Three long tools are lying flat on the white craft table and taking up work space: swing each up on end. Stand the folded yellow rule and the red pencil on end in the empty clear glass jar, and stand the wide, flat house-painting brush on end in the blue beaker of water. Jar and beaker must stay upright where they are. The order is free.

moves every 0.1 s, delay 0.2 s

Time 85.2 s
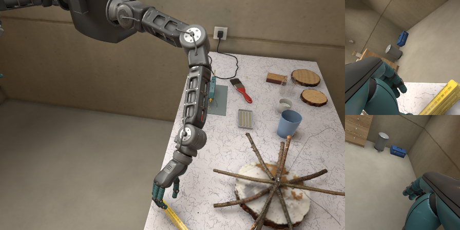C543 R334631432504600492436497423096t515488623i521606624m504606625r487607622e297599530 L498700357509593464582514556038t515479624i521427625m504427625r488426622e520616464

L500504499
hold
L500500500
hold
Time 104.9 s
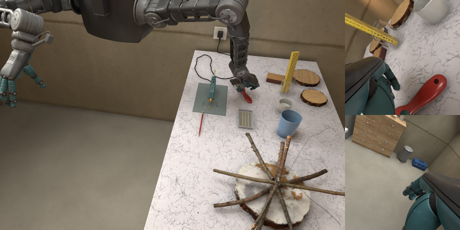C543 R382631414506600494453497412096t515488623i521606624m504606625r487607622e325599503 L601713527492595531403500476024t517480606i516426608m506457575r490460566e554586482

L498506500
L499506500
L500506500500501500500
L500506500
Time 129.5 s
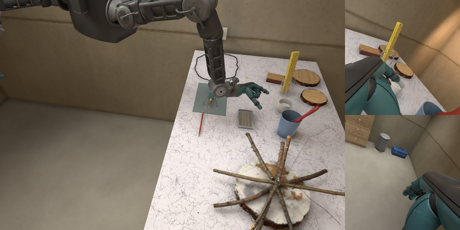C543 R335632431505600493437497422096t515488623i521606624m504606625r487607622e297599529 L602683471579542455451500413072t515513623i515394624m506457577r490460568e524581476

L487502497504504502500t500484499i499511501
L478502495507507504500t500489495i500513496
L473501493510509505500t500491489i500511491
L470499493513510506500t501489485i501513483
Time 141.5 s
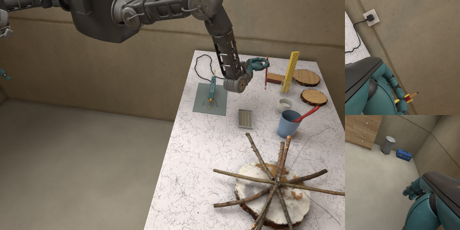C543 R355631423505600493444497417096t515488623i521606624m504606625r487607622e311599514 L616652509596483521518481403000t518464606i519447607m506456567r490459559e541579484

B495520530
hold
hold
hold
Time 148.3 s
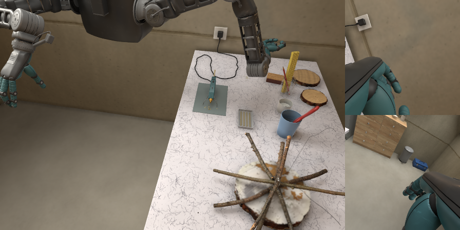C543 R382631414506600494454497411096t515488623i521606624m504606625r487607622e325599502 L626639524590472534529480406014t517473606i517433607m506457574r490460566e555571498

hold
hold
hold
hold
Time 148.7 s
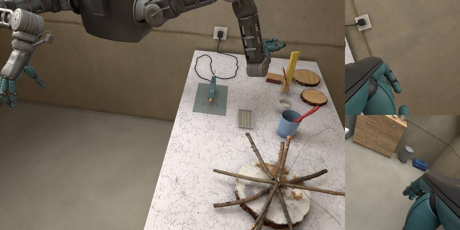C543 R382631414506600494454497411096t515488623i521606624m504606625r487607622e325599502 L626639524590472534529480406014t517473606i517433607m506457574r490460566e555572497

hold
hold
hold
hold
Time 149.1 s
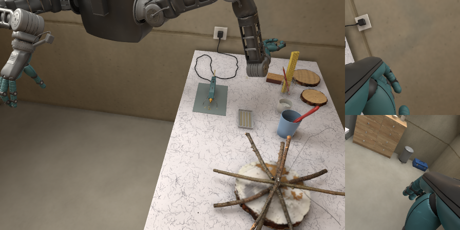C543 R382631414506600494454497411096t515488623i521606624m504606625r487607622e325599502 L626639524590472534529480406014t517473606i517433607m506457574r490460566e555572497

hold
hold
hold
hold
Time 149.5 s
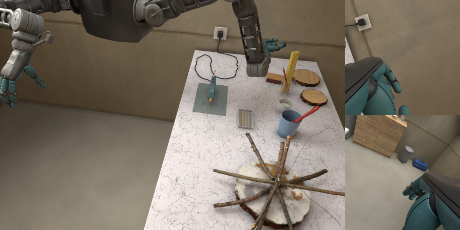C543 R382631414506600494454497411096t515488623i521606624m504606625r487607622e325599502 L626639524590472534529480406014t517473606i517433607m506457574r490460566e555572497

done
